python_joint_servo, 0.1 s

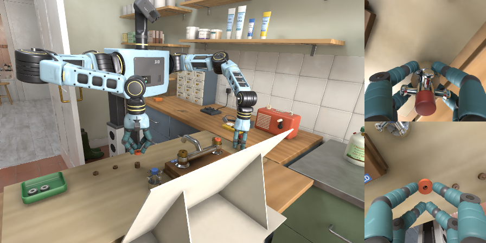R joints 107 76 -115 126 -91 81 -5, 380 -288 104, -1 0 -100, -58 -81 0, 20, tips 18 -18 131, 19 18 131, -19 7 132, -19 -5 132. L joints 99 18 -128 65 -65 63 149, 574 147 36, 0 0 -100, -36 93 0, 20, tips 18 19 130, 19 -18 131, -19 -18 130, -19 18 130. Torso joints 771. Base. Camera 914 -685 446, -60 72 -34, 76 65 5
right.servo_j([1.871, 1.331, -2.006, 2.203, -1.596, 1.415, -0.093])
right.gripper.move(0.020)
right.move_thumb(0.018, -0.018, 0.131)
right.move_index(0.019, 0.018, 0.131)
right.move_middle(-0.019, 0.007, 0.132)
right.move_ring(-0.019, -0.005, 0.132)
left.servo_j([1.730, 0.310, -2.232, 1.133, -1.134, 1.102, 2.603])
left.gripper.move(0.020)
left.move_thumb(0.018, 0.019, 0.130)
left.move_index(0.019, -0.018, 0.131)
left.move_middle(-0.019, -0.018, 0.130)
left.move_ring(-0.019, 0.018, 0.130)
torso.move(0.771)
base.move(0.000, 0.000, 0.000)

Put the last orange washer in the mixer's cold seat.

right.servo_j([1.882, 1.185, -1.957, 2.087, -1.517, 1.425, -0.651])
right.gripper.move(0.005)
right.move_thumb(0.018, -0.014, 0.130)
right.move_index(0.019, 0.011, 0.129)
right.move_middle(-0.019, 0.000, 0.128)
right.move_ring(-0.019, 0.002, 0.128)
left.servo_j([1.729, 0.310, -2.232, 1.133, -1.134, 1.101, 2.603])
left.gripper.move(0.006)
left.move_thumb(0.017, 0.002, 0.123)
left.move_index(0.022, 0.007, 0.119)
left.move_middle(-0.016, 0.009, 0.117)
left.move_ring(-0.016, -0.008, 0.118)
torso.move(0.772)
